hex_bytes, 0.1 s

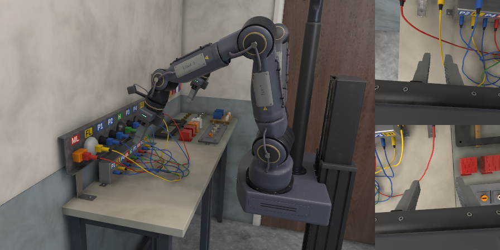R 24 318 1551, -39 91 11, 26 0 96, 60. L -153 351 1026, -40 91 11, 26 0 96, 24. Base. Camera 571, 1 28 96, 100 -3 0

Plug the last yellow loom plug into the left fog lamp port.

80080080080080080075578D7FA746800800800755800800800
